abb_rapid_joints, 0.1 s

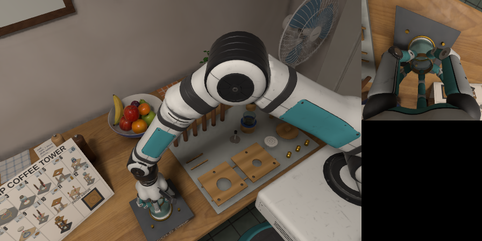R joints -48 50 98 0 32 -6, 422 407 116, 0 0 -100, 58 81 0, 43, tips 0 -30 147, 28 -9 146, 17 24 147, -17 23 146, -28 -9 147. Torso joints 778. Base. Camera -6 464 949, 62 -29 -73, -52 -85 -10
MoveAbsJ [-48.3,50.1,98.0,0.0,31.8,-6.0], vmax, fine, tool0;
g_MoveTo 42.9;
Set_thumb [0.0,-30.0,146.5];
Set_index [27.9,-8.8,146.5];
Set_middle [17.0,24.0,146.7];
Set_ring [-17.2,23.2,146.4];
Set_little [-28.4,-8.8,146.7];
Set_torso [777.9];
Set_base [0.0,0.0,0.0];

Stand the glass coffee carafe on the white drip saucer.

MoveAbsJ [-48.3,51.8,97.4,0.0,30.6,-6.0], vmax, fine, tool0;
g_MoveTo 28.2;
Set_thumb [0.0,-12.8,139.1];
Set_index [5.3,-1.5,135.2];
Set_middle [3.0,3.6,134.5];
Set_ring [-3.7,5.2,135.0];
Set_little [-4.6,-2.7,134.7];
